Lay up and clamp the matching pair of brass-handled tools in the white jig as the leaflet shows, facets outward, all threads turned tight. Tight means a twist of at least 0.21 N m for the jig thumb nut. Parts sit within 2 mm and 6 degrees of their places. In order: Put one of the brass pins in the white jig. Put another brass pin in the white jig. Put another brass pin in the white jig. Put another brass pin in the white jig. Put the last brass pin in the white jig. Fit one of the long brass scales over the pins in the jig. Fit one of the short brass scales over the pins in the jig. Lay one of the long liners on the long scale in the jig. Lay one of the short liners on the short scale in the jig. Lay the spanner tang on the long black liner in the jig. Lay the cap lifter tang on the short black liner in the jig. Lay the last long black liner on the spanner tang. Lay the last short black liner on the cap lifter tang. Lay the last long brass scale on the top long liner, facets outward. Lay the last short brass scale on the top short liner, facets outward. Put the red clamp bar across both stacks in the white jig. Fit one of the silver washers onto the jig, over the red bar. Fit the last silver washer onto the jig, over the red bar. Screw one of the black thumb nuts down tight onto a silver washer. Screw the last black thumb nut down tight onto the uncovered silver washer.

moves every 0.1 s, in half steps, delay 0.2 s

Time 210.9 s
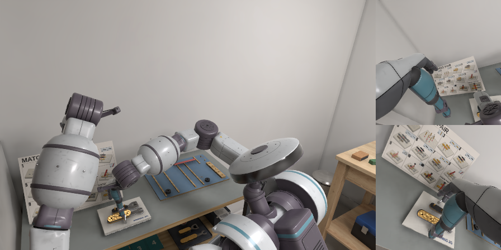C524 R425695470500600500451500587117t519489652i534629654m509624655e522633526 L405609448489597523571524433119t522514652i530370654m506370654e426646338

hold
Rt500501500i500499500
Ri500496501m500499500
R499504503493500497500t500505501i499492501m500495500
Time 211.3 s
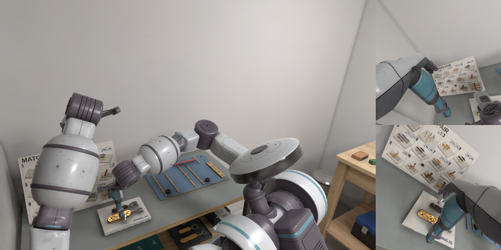C524 R425695470500600500451500587119t521485651i534630653m509630654e522633526 L405609448489597523571524433119t522514652i530370654m506370654e426646338

R498510508486500493500t500508502i499490501m500492500
R498516511478498488500t500510501i500489500m500490500
R496520509474498486500t500511501i500490500m500490500
R497520507474500486500t500510500i500490500m500490500
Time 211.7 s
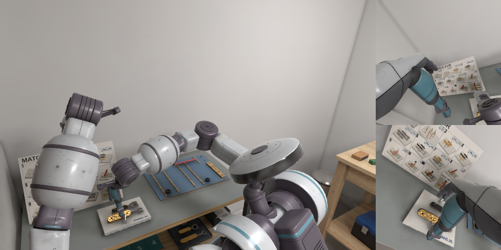C524 R425697471507599488451513586103t521495653i534616654m509620654e523637529 L405609448489597523571524433119t522514652i530370654m506370654e426646338

R497520507474500486500t500510500i500490500m500489500e501534513
R498516504478500488500t500511500i500489500m500489500e501524509
R499514503486500493500t500511500i500489500m500490500e503518508
R501510502492500495500t500511500i500489500m500490500
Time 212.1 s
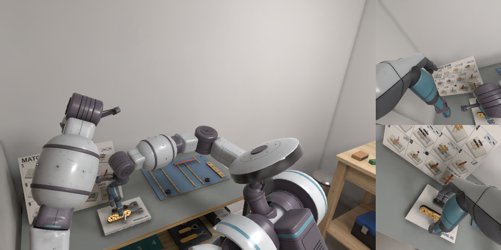C524 R425700471516595473453531583079t521507653i533605654m509607654e523644532 L405609448489597523571524433119t522514652i530370654m506370654e426646338

Rt500510500i500490500m500490500
Rt500510500i500490500m500490500
Rt500510500i500489500m500490500
R500500500t500510500i500489500m500489500
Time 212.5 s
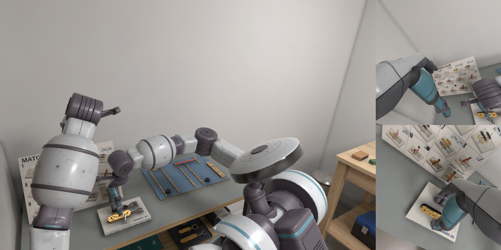C524 R425702471517594470453535581049t521521653i533589654m509592654e524646532 L405609448489597523571524433119t522514652i530370654m506370654e426646338

Rt500510500i500489500m500489500
Rt500510500i500495500m500489500
Rt500511500i500495500m500495500
Rt500504500m500496500
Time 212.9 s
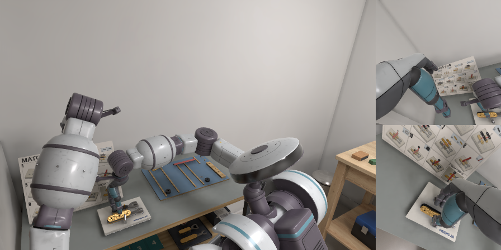C524 R425702471517594470453534581027t521532653i533578655m509580654e524646532 L405609448489597523571524433119t522514652i530370654m506370654e426646338

Rt500504500
hold
Rt501507498i500497499m500496499
Rt500501500i500499500m500499500
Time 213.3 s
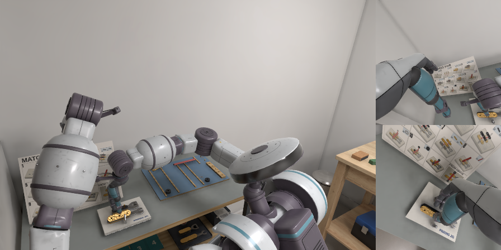C524 R425702471517594470453534581017t521539653i533576655m509576654e524646532 L405609448489597523571524433119t522514652i530370654m506370654e426646338

Ri500501500
hold
Rm500501500
hold
R498500501
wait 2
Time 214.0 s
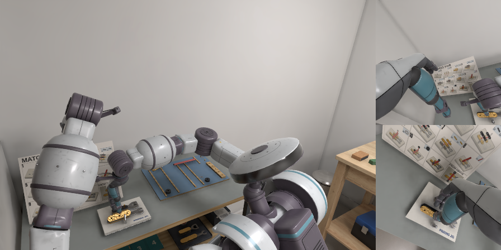C524 R425702471517594470453534581016t521540653i534576654m509576654e524646532 L405609448489597523571524433119t522514652i530370654m506370654e426646338

hold
R502510496490500495500
R506520491482502490500
R506522491486502493500
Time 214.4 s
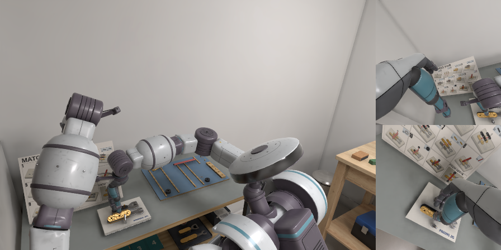C524 R425702470519593468454537580016t521540653i534576654m509576654e523647532 L405609448489597523571524433119t522514652i530370654m506370654e426646338

R505516490
R503508493
hold
hold
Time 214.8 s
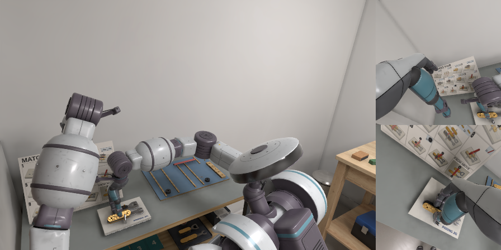C524 R427706469521590462456544578016t521540653i534576654m509576654e523651533 L405609448489597523571524433119t522514652i530370654m506370654e426646338

hold
Rt500503500i500499500m500499500
Rt500506500i500496500m500495500
Rt500506500
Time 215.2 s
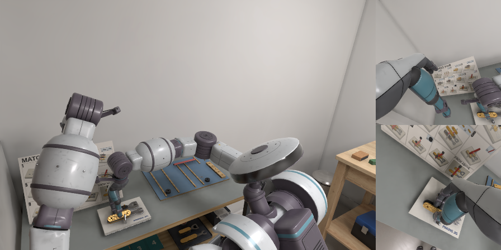C524 R427706469521590462456544578015t521540653i534576654m509576654e523651533 L405609448489597523571524433119t522514652i530370654m506370654e426646338

Rt500505500i500496500m500495500
Rt500505500i500496500m500495500
Rt500501500i500495500m499500500
Rt500500499i500495500m500501500
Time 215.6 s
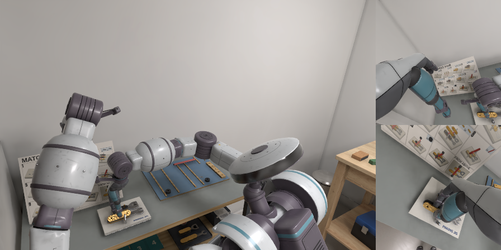C524 R427706468521590462456544578004t522546654i534571655m509570655e523651533 L405609448489597523571524433119t522514652i530370654m506370654e426646338

Rt500508497i499498499m500496498
Rt501516495i499496498m500492497
Rt502521493i498494497m499491496
Rt502519494
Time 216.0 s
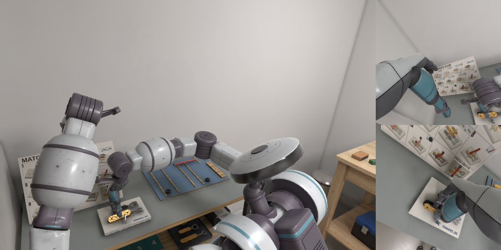C524 R427706468521590462456544578002t521547653i534569655m510569654e523651533 L405609448489597523571524433119t522514652i530370654m506370654e426646338

R500492500i498492497m499491496
R500484500t502517494
R500474500
R500472500
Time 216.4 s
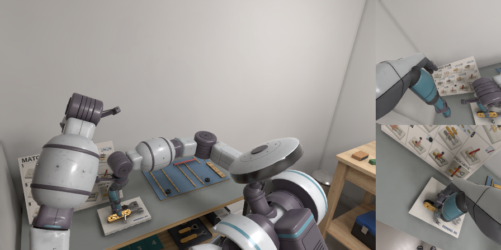C524 R427704469521590462456544578001t522548653i533570655m509569654e523651533 L405609448489597523571524433119t522514652i530370654m506370654e426646338

R500478500
R500490500499500498500
hold
hold
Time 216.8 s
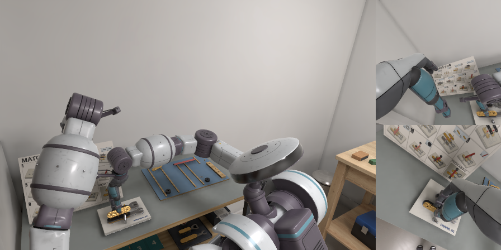C524 R427700468522590462456544578001t522548653i533570655m510569654e523649533 L405609448489597523571524433119t522514652i530370654m506370654e426646338

R504484502
R514470507
R542466521e535482532
R570476536498500501500e556486554
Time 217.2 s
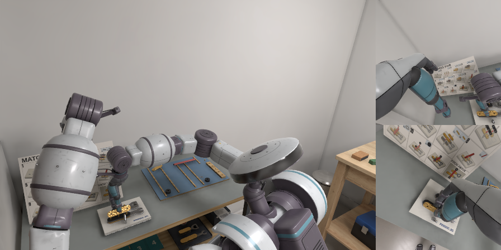C524 R428697469522590462456544578001t522548653i533570655m510569654e524648533 L405609448489597523571524433119t522514652i530370654m506370654e426646338

R590486547496500500500e576494570
R600494552494500499500e586506575
R603496553494500499500e592512574
R602502551e592512567
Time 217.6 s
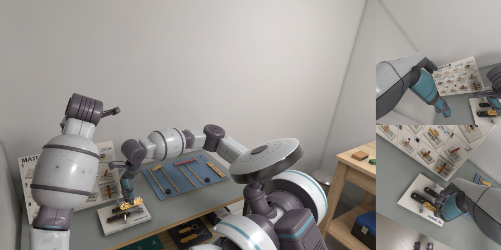C524 R445694478521589460456545577001t522548653i533570655m510569654e539646547 L405609448489597523571524433119t522514652i530370654m506370654e426646339

R598512549496498498500e594516561
R593530545494498499500e593528557
R570558536
R544580524496500498500
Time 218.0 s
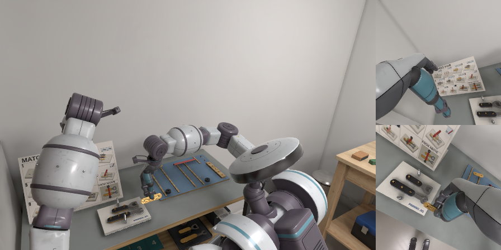C524 R465696488521588457455547576001t522548653i533570655m510569654e559650560 L405609448489597523571524433119t522514652i530370654m506370654e426646338

R518576510
R504558502
R501536497
R502524499
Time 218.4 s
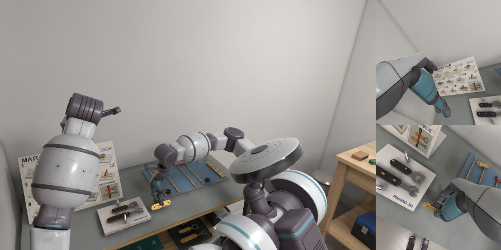C524 R471711491521587456455549575001t522548653i533570655m510569654e565660564 L405609448489597523571524433119t522514652i530370654m506370654e426646338

hold
R500504500
R498500501e504496502
Re500494500
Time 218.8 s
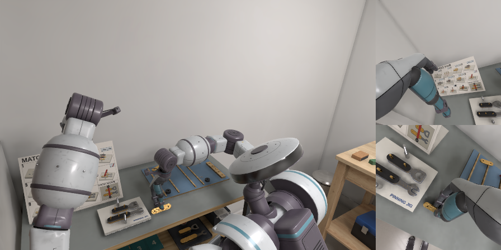C524 R471714491521587456455549575001t522548653i533570655m510569654e565662564 L405609448489597523571524433119t522514652i530370654m506370654e426646338

hold
hold
Rt501513496i499494498m499493497
Rt500504499i500498499m500498499
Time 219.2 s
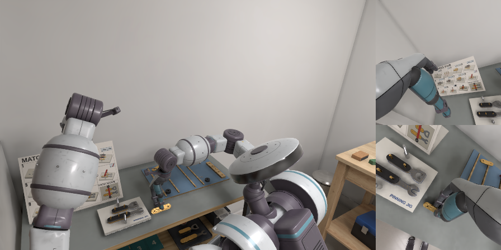C524 R471714491521587456455549575001t522548653i533570655m510569654e565661564 L405609448489597523571524433119t522514652i530370654m506370654e426646339

R500498500t500499500i500501500m500501500
hold
Ri500501500m500501500
Rt500500499i500501500m500501500
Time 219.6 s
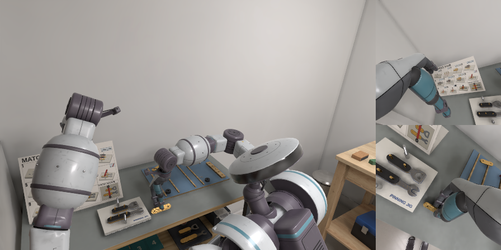C524 R471714491521587456455549575005t521546654i533571655m510571655e565661564 L405609448489597523571524433119t522514652i530370654m506370654e426646339

Rt500497500i500503500m500503500
Rt500493500i500505500m500505500
Rt500495500i500504500
Rm499502500
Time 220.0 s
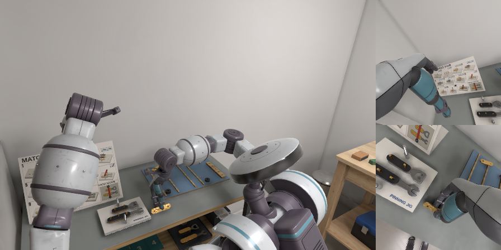C524 R471714491521587456455549575011t521543653i533575655m510574655e565661564 L405609448489597523571524433119t522514652i530370654m506370654e426646339

hold
R498498501
R498498504
R497498507
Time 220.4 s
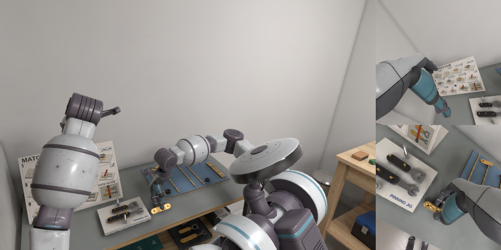C524 R471714491521587456455549575016t521541653i533577655m509576655e565661564 L405609448489597523571524433119t522514652i530370654m506370654e426646339

R497498507
R495498508
R494498509
R495500510i500499500
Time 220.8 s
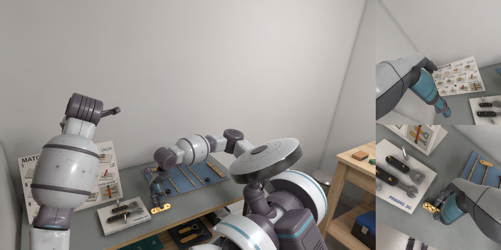C524 R470713493521587456455549575015t521541653i533577655m509576655e565661564 L405609448489597523571524433119t522514652i530370654m506370654e426646339

R495498510i500498500m500499500
R495486510
R497474507501500502500
R499472498512500507500
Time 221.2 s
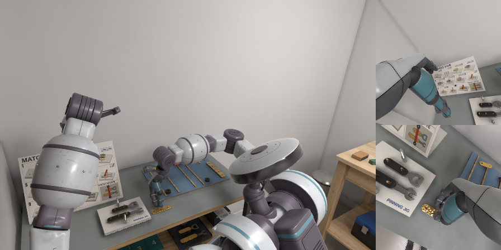C524 R469712495521587456455549575014t521541653i533575655m509576655e565660564 L405609448489597523571524433119t522514652i530370654m506370654e426646339

R500478493525500513500e489456490
R500480486533502515500
R501480483533502515500
R501484480532500513500
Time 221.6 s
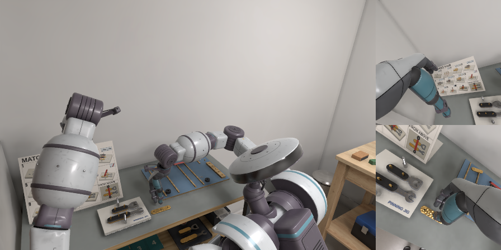C524 R469707494514594469453534581014t521541653i533575655m509575655e564653563 L405609448489597523571524433119t522514652i530370654m506370654e426646338

R501486480530500514500
R500488478531500516500e468458476
R501490480530500514500e470442472
R501494487519500507500e478456476
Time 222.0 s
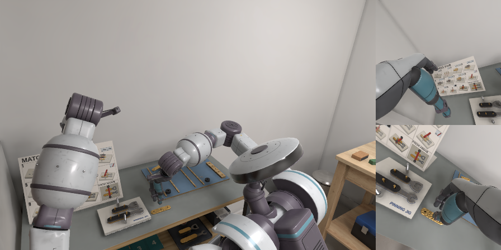C524 R469705491504600491451509587014t521541653i533575655m509575655e558645558 L405609448489597523571524433119t522514652i530370654m506370654e426646338

R501498494e491482489
R500500500500500500500
hold
Ri500501500
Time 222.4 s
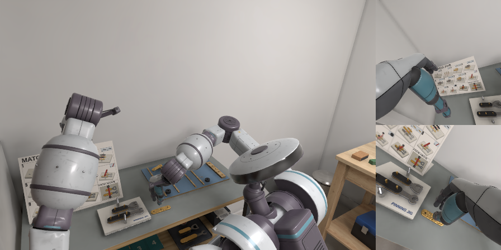C524 R469704490500600500451500587014t521541653i533575655m509575655e555639555 L405609448489597523571524433119t522514652i530370654m506370654e426646339

Rt500494502i500508502m500496497
Rt499478504i498526504m499484482
Rt500464502i494539501m499478460
Rt501455497i491541496m499488451
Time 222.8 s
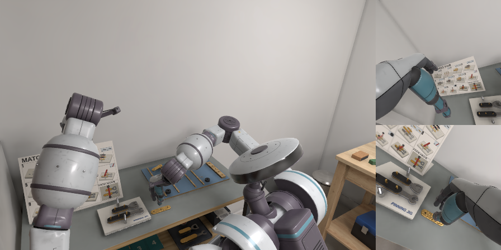C524 R469704490500600500451500587024t521532655i533586658m509568648e555639556 L405609448489597523571524433119t522514652i530370654m506370654e426646339

Rt501466495i492528494m501497463
Ri494514496m501500481
Rt500494498m501500492
hold
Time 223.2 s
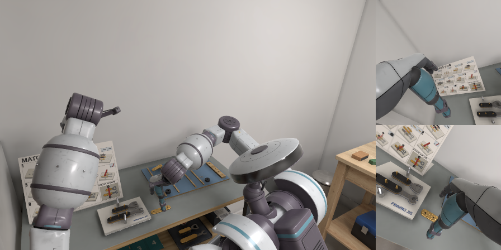C524 R469704490500600500451500587084t522488652i523628653m508554596e555639556 L405609448489597523571524433119t522514652i530370654m506370654e426646339

R500502500t500501500i500498500
R502516499503502501500t500504501i500495501e496484493
R503530501t500508501i500493501e495472489
R502522499503502501500t499510501i499491501e496474490
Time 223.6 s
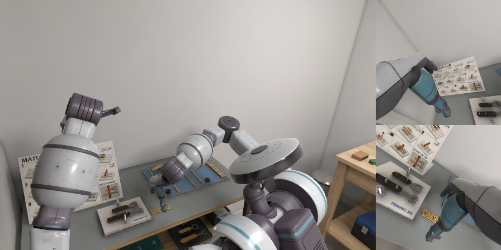C524 R469705490500600500451500587082t522488652i522627653m509555593e554638555 L405609448489597523571524433119t522514652i530370654m506370654e426646339

R502508499t499511501i499490501
Rt500510500i500490500
Rt500510500i500490500
Rt500510500i500490500
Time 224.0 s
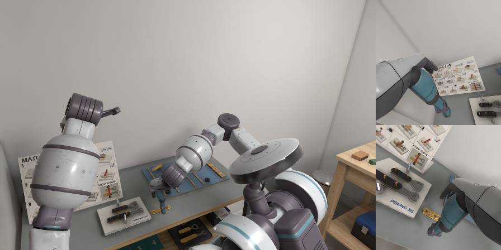C524 R469708490500600501452499588063t521501653i521614655m509555593e554635554 L405609448489597523571524433119t522514652i530370654m506370654e426646339

Rt500510496i500490494
Rt501510489i502490488
Rt502510485i503491484
Rt502506487i503491487
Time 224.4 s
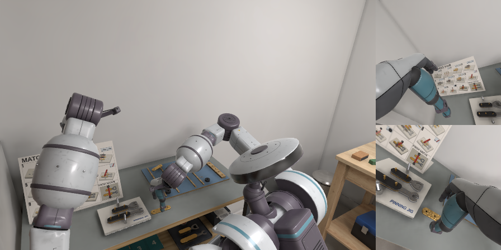C524 R469708490500600501452499588041t522515649i522599648m509555593e554635554 L405609448489597523571524433119t522514652i530370654m506370654e426646339

Rt502507490i502491493
Rt500507495i500496498
Rt500505497i500497499
Rt500502499i501496500
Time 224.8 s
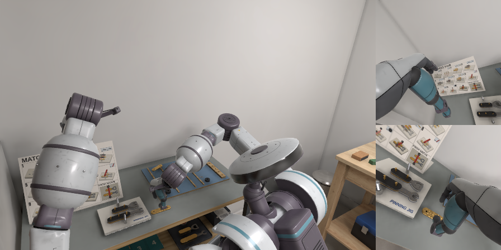C524 R469708490500600501452499588026t524525634i525588635m509555593e554635554 L405609448489597523571524433119t522514652i530370654m506370654e426646339

hold
Rt500502500i500498500
Rt500501500
Rt500503499i500497499m500500499
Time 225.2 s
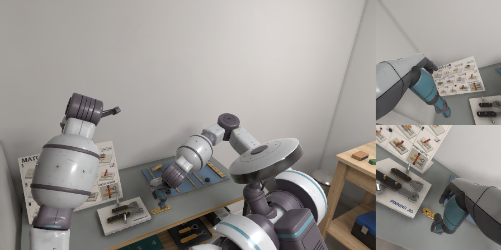C524 R469708490500600501452499588020t524529633i525584635m509555593e554635554 L405609448489597523571524433119t522514652i530370654m506370654e426646339

Rt500501500i500500501m500499500
Ri500499500
Rt500502500i500501500
Rt500502500i500501500
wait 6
R500504500
R502520499501502502500
R504538500504504502500
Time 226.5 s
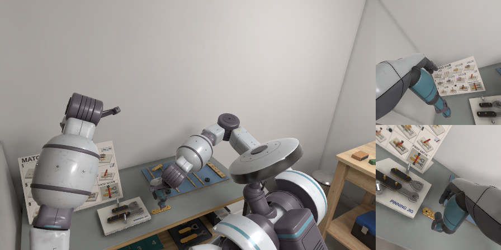C524 R469708490500600501452499588017t525532633i525584635m509554593e554635554 L405609448489597523571524433119t522514652i530370654m506370654e426646339

R504548500
R504548500e491520501
R503544501
R503536501
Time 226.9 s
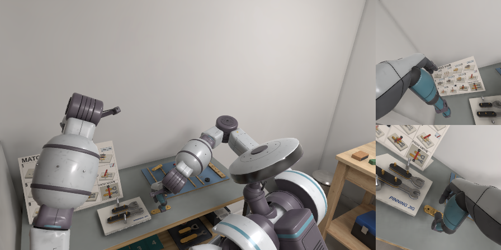C524 R470716490499600503453497588017t525532633i525584635m509554593e552639554 L405609448489597523571524433119t522514652i530370654m506370654e426646339

R502522499
hold
hold
hold
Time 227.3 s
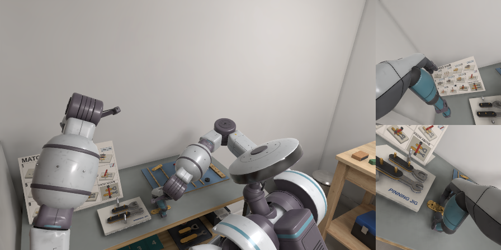C524 R470722490499600503454496588017t524532633i525585635m509554593e551642554 L405609448489597523571524433119t522514652i530370654m506370654e426646339

Rt499503501i500497501
Rt500504501i501495501
hold
Rt500503500i500495500
Ri500495500
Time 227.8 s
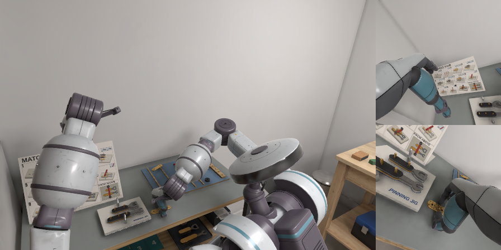C524 R470721490498600503454496588012t524535633i526581635m509554593e551642554 L405609448489597523571524433119t522514652i530370654m506370654e426646339

Rt500502500i500495500
Rt500500501i500500501
Rt501503499i501496499m500500498
Rt501508497i502492496m500500496
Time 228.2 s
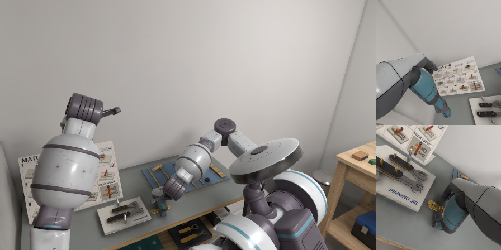C524 R470721490499600503454497589009t524536633i526577635m509554593e551642554 L405609448489597523571524433119t522514652i530370654m506370654e426646339

Rt501512495i502488494
R500500500m500500496
R500492500t501513495i502486494m500500496
R500480500m500500496
R500468500t502514494m500500496
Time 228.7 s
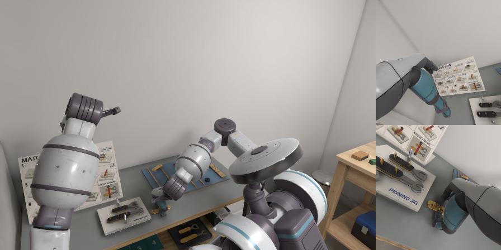C524 R470721490499600503453497588009t524536633i526577635m509554587e551642554 L405609448489597523571524433119t522514652i530370654m506370654e426646339

R500470500
R500484500m500500496
hold
Rm500501497
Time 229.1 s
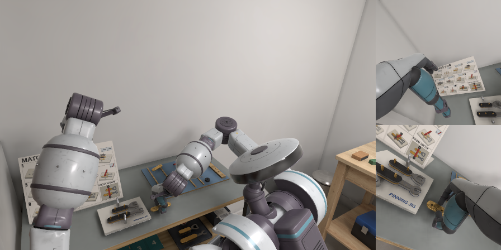C524 R470716490499600503453497588009t524536634i526577635m509554582e552639554 L405609448489597523571524433119t522514652i530370654m506370654e426646339

hold
R500488500e504484500
R500466500m500501499
R487444494
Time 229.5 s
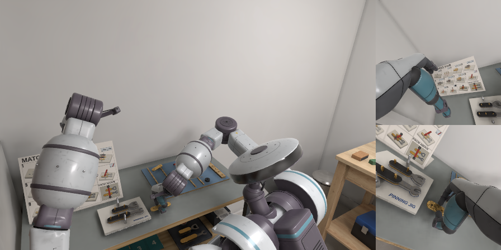C524 R470716490499600503453497588009t524536634i526577635m509555580e552639554 L405609448489597523571524433119t522514652i530370654m506370654e426646339

R466432484
R437438472497502499500e459468462
R415462460e436480448
R402484454499500498500e422498441
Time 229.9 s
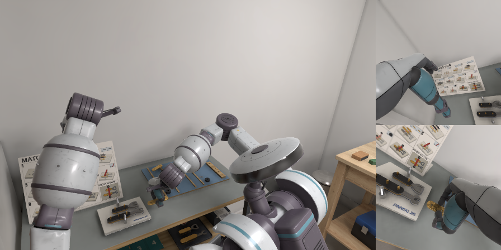C524 R463703487499600502454497589010t524536634i526577635m509556579e549632550 L405609448489597523571524433119t522514652i530370654m506370654e426646338

R398496451e420506437
R399500453498500501500e423510435
R399504453498500501500e425512431
R405512456498500501500e435512435
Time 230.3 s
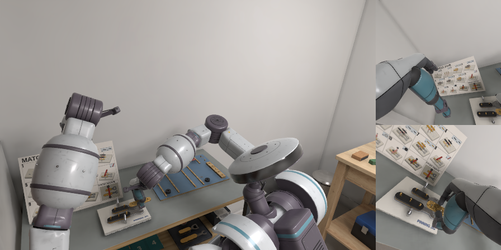C524 R442701477501600501454499589010t524536634i526577635m509556579e532632536 L405609448489597523571524433119t522514652i530370654m506370654e426646338

R419522462
R445528473
R474528488e477536486
R494522499e493532504
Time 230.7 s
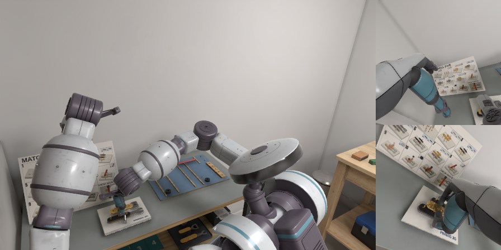C524 R425705469501600501454500589010t524536634i526577635m509556579e520636524 L405609448489597523571524433119t522514652i530370654m506370654e426646339

hold
hold
hold
hold
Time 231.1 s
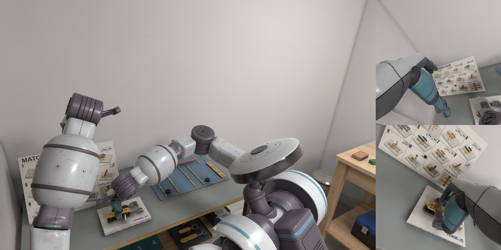C524 R425707469500600501454500589010t524536634i526577635m509556579e519640525 L405609448489597523571524433119t522514652i530370654m506370654e426646339

R502504499
R503506501500498500500
R503506501
R500504500
